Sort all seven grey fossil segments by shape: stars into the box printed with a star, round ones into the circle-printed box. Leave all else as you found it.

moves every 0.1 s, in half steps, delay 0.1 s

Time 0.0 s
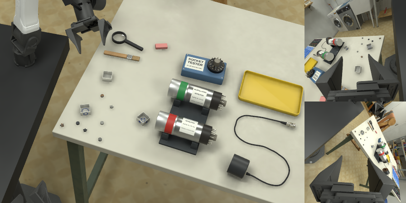C554 R446761370526551582579440513075 L472761482531543415409539486075

hold
L502502497509508492500
L506504492520518480500
L512508487533532462500
L515510479542544449495
L520512473548552441500
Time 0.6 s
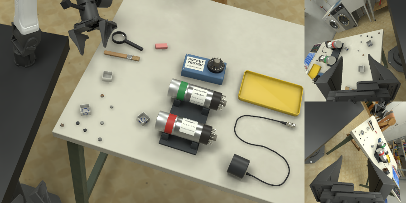C554 R446761370526551582579440513075 L473761481528548417413549500075

L521514471549556440493
L523514469547556440500
L524516468544554440495
L524516468540552442500
L523518469535550446495
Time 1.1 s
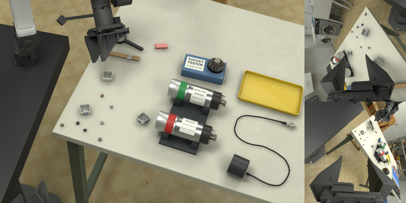C554 R446761370526551582579440513075 L479765473521568430461572558059

L523518469532546449500
L521520468531546451494
L518520469529544454500
L516524472528542456495
L516524472526540457500
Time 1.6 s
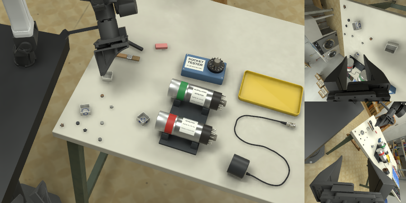C554 R446761370526551582579440513075 L483769466525575439514560579044

L516526472525538459495
L517526473524536461500
L516528475523534462494
L515530476523534465500
L514532478524532468495
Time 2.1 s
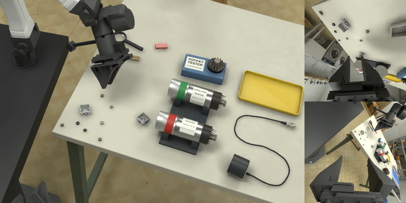C554 R446761370526551582579440513075 L486776460531578445553533578032

L513532479524530468500
L511536481523530469495
L509536484522526474500
L507534488520522480500
L505530494515516486500
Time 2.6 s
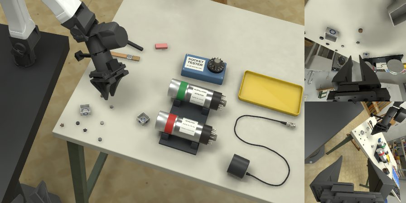C554 R446761370526551582579440513075 L489783455537579452575505566022

L505526496512512491500
L504518498508508493500
L503512500
hold
hold
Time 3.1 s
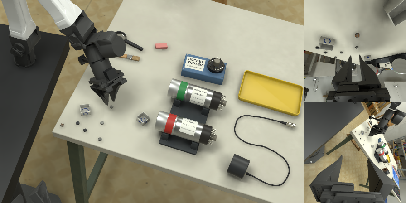C554 R446761370526551582579440513075 L489788454538580454580497561022

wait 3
L508508503503504500500
L511516506504506501500
L512524504504506501500
L509528502503504500500
L507528500
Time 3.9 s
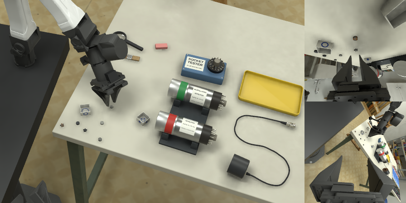C554 R446761370526551582579440513075 L490791455536582455581496559022

L503524500
L503516500
L503510500
L503506500500502500486
hold
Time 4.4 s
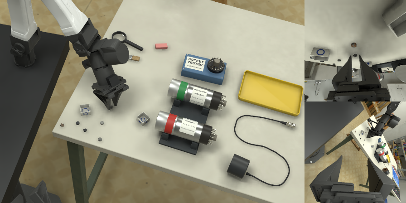C554 R446761370526551582579440513075 L491795455536582455581496558022

hold
L499506502501500498497
L499504502
L495494504502500501497
L499482502
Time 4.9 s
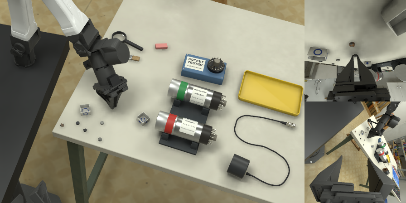C554 R446761370526551582579440513075 L492795455537581454582495558010

L526460492506496505500
L557444480510492507500
L585454466510488510500
L596474461512486511500
L586498464510488510500
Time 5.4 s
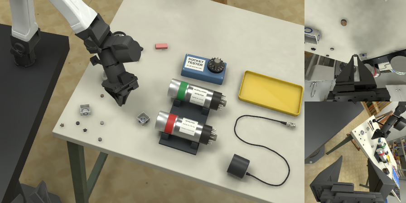C554 R446761370526551582579440513075 L498787452535584458580496560010

L566510471508490509500
L540516480
L524514488503496502500
L509510494
L504506498502498501500
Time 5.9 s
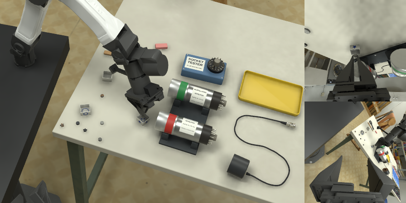C554 R446761370526551582579440513075 L514787445533588466576497565010

hold
hold
hold
L502510501
L504520501501500498500
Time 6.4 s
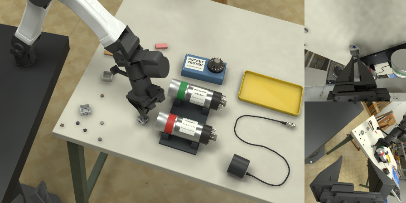C554 R446761370526551582579440513075 L515788445533588466575497566010

L504526501
L502526501
L499520502
L499514504
L498508503
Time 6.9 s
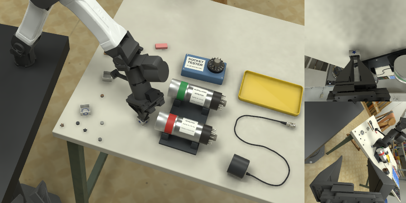C554 R446761370526551582579440513075 L515793445533588467575496566010

L499504502503500500504
hold
L502502501500500500500
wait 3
L498482499
L492464497500502500500
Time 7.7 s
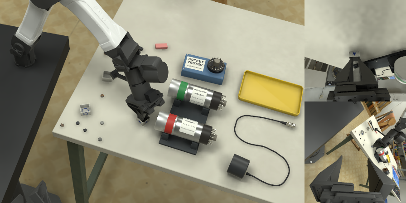C554 R446761370526551582579440513075 L515793445533588467575496566014

L470454490498510499500
L440458481495520496500
L409470472492528497500
L392482468492532497508
L384494465491534496500
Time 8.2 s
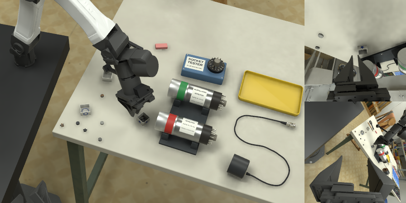C554 R446761370526551582579440513075 L505785442531587462581496558014

L386504466491534496500
L390514467491532496500
L403520470492530494500
L423524476494526495500
L444524481495520496500
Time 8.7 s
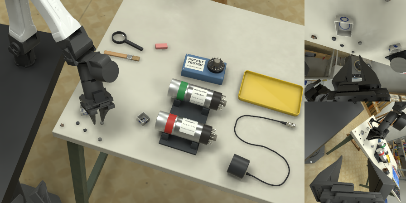C554 R446761370526551582579440513075 L480787435522583449593497536022

L467520488497512498500
L482516494498508499500
hold
L500504497
hold
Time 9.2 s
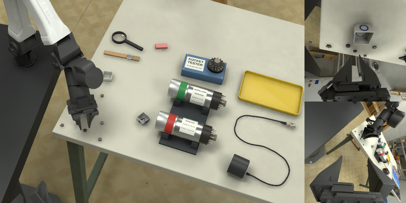C554 R446761370526551582579440513075 L472791432518582446596496526022

hold
hold
L501508498
L503516500
L500520500
L501518498
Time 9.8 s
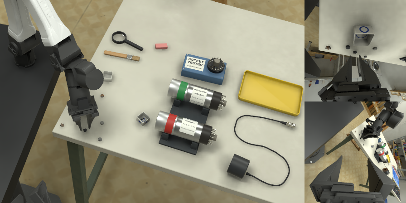C554 R446761370526551582579440513075 L472793432518582446596496526022

L501512498
L501506498
L501504498498502499486
L501504498
hold
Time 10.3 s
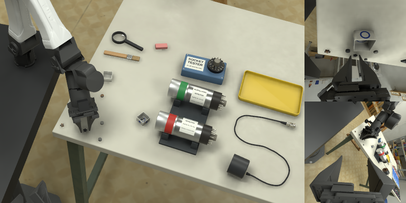C554 R446761370526551582579440513075 L472795432518582445596496526021

hold
hold
L499494502502500501497
L503482502
L524462508498492499500
L551450515495482496500
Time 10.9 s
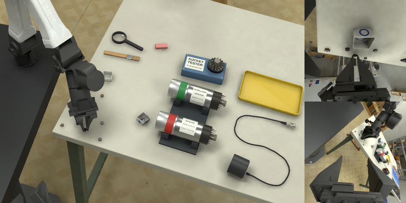C554 R446761370526551582579440513075 L473793432518582445596496527010

L581454522494472495500
L601470528494468495500
L616482531492466497500
L620490533492466497500
L616498528492468497500
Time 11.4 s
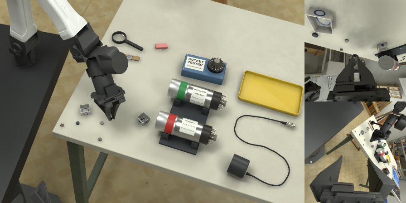C554 R446761370526551582579440513075 L494785438534578447588495548010

L607506524494472495500
L585512520495476496500
L561516518497482498500
L539516511497488498500
L522512507497492498500
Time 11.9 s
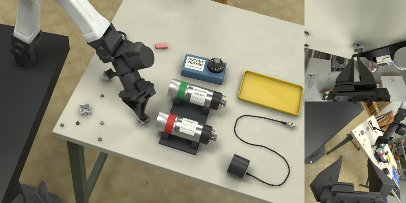C554 R446761370526551582579440513075 L514787443545575452577495564010

L512506501
hold
hold
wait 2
L505510504
L508518506
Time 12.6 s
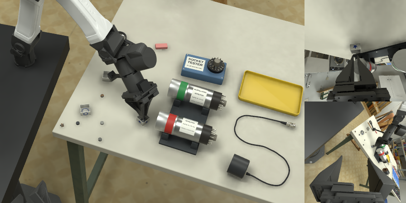C554 R446761370526551582579440513075 L516788444547574452575495566010

L506522505
L504522501
L504518498
L504512498
hold
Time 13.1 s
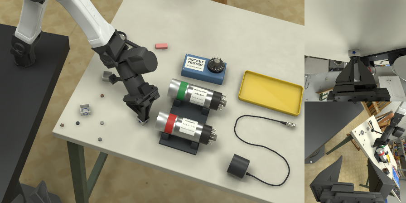C554 R446761370526551582579440513075 L517793444547574452575495566010

L503502500500500500504
hold
hold
hold
hold
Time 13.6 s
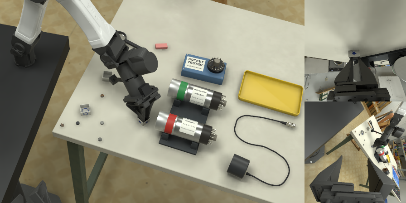C554 R446761370526551582579440513075 L517793444547574452575495566014

L502482501
L496466499500502500500
L472454494502516501500
L444456491504534501500
L417464488504550501500
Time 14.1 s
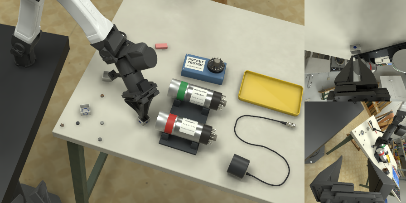C554 R446761370526551582579440513075 L514787443544575450579495562014

L395476487506558502508
L383488486506560502500
L382496485506560502500
L382500485505560504500
L382504485506560505500
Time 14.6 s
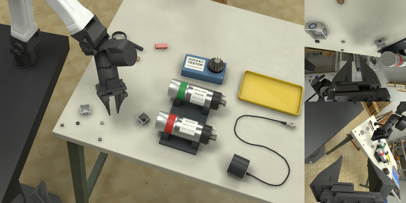C554 R446761370526551582579440513075 L490783440517578439598494520022

L382508485508560503500
L383512486506560502500
L389516488506558502500
L400522491505554504500
L423526493503542502500
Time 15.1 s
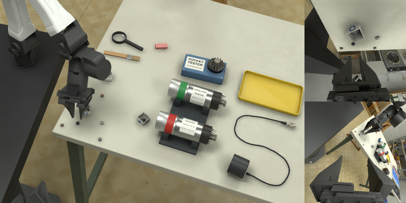C554 R446761370526551582579440513075 L466785437490581442597495477022

L445528494503532502500
L468524496502522501500
L484518495500514500500
hold
L497506498
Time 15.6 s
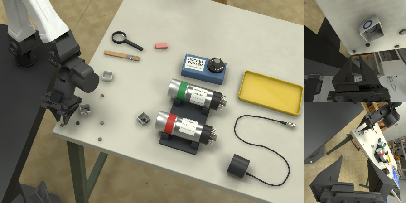C554 R446761370526551582579440513075 L454791436475582448589497454022

L498502499500502500500
hold
hold
L497508498499502502500
L494516495
L494520495
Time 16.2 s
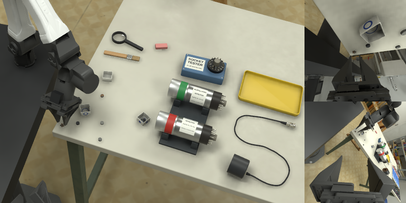C554 R446761370526551582579440513075 L454792436475582448588498453022

L497520498
hold
L500508500497500500486
hold
hold
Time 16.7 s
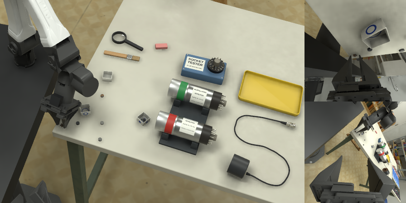C554 R446761370526551582579440513075 L454794435474581448588498453020

hold
L500504500
L500494500501502498497
L502482501501498498500
L523462502501484498500
L548450506503466500500
L576452511506452499500
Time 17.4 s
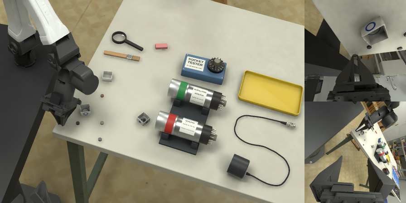C554 R446761370526551582579440513075 L455791435476581447590498456010

L596462518506444499500
L609474518506440499500
L614484517504440501500
L619492518504438501500
L619496518506440499500
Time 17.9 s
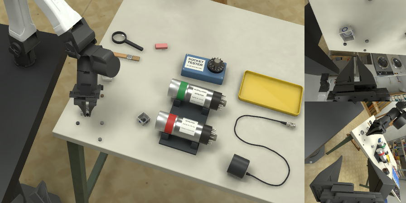C554 R446761370526551582579440513075 L476783438500583445600498498010

L620502519504438498500
L619506518504440498500
L611510517503442500500
L603514516503448500500
L581518512503456500500
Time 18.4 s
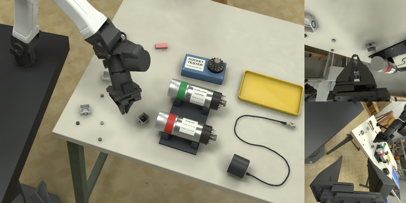C554 R446761370526551582579440513075 L501783442523585452592497540010

L560520509503466500500
L535516506503478500500
L520512503501488498500
L510508503
hold
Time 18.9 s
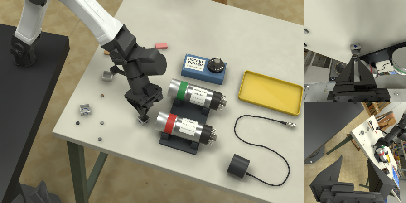C554 R446761370526551582579440513075 L515787445535586463577496564010

hold
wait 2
L502510504
L504518505500496500500
L504522505
L502522504
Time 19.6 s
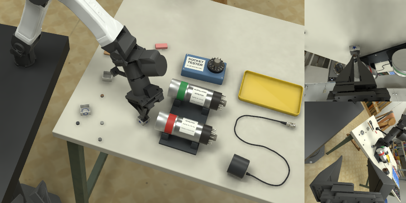C554 R446761370526551582579440513075 L516789445536586463576496565010

L500518503
L499512504
hold
L500504503501500498504
hold
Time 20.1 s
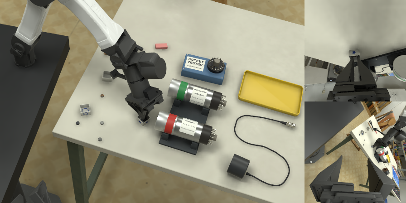C554 R446761370526551582579440513075 L516792446536586463576496565010

hold
L503500502500500500500
hold
hold
hold
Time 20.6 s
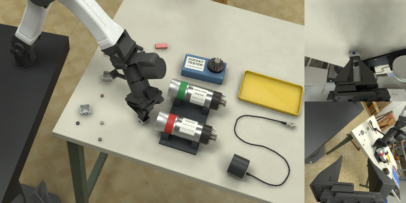C554 R446761370526551582579440513075 L516792446536586463575496566014

L500486500
L496470499500502500500
L471460496498510499500
L442464492497518498500
L412478485495526496500
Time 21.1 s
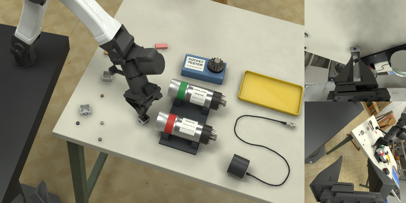C554 R446761370526551582579440513075 L513787445536585462578496563014

L395492480492528497508
L394504479492530497500
L403512480492528497500
L423520483495522496500
L445524487497516498500
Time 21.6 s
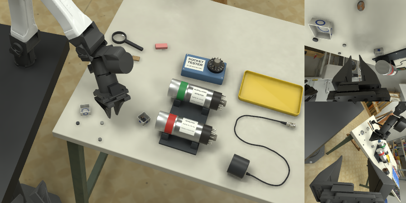C554 R446761370526551582579440513075 L490787441528582451589497545022

L470520490497512498500
L485514494
L495508496
L498504499498504499500
hold
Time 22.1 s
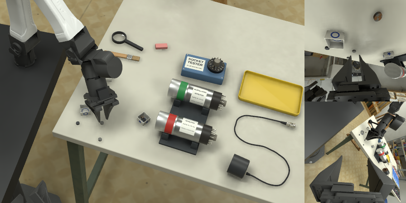C554 R446761370526551582579440513075 L485791440526581448592496540022

hold
hold
L498508496
L496516495
L498520496
L500520497
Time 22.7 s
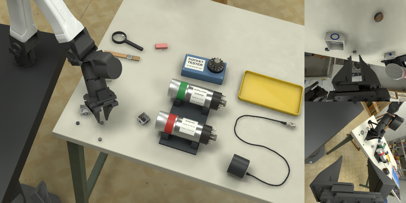C554 R446761370526551582579440513075 L484792440525581448592496539022

L501514498
L501508498
hold
L501504498500500500486
hold
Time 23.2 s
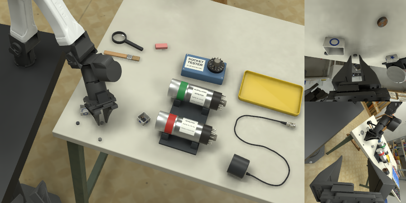C554 R446761370526551582579440513075 L484795439525581447592496538022

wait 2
L500498500500500500497
L500488500
L491474508503506500500
L479456519508516503500
L461454533512528504500
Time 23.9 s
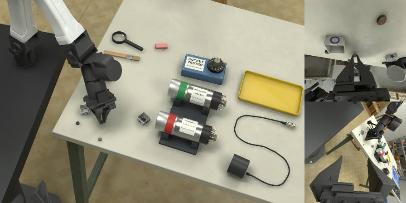C554 R446761370526551582579440513075 L484793440525581447593496538010

L446464547514532505500
L442484549514530505500
L450500540511524506500
L463508527506518505500
L478510513505512504500
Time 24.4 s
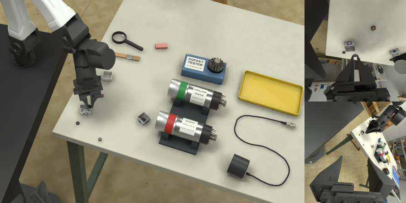C554 R446761370526551582579440513075 L474787449511587452599496517010

L488508503
L494504501502504501500
hold
hold
hold
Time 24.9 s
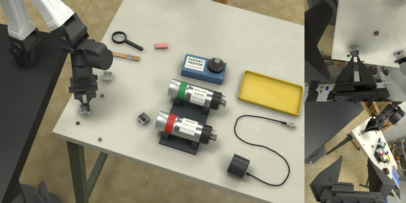C554 R446761370526551582579440513075 L471788450508588453599497511010

hold
L497510500
L497518500
L497524500
L500524500
L500518503
L500512503
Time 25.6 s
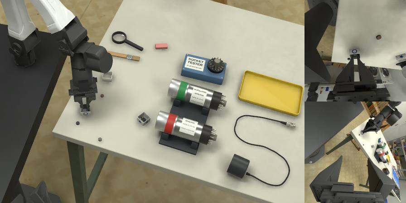C554 R446761370526551582579440513075 L470792451507588454599498511010

L500506503
L502502501500502500504
hold
hold
hold
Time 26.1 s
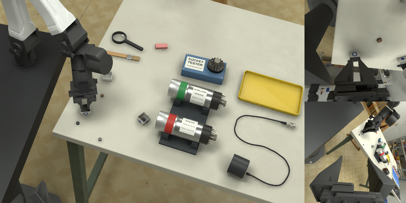C554 R446761370526551582579440513075 L470793451507589454599498511014

hold
hold
L500482500
L498464496497500500500
L493462480494500498500
L488472462490498497500
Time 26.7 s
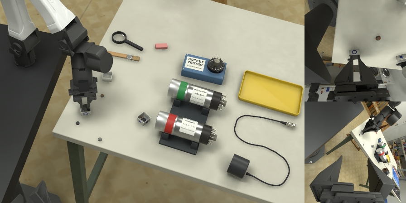C554 R446761370526551582579440513075 L470790451507588454599498511014

L482490447487496498500
L480504443487496498508
L483516453488498499500
L489522467491498498500
L493520482494498498500
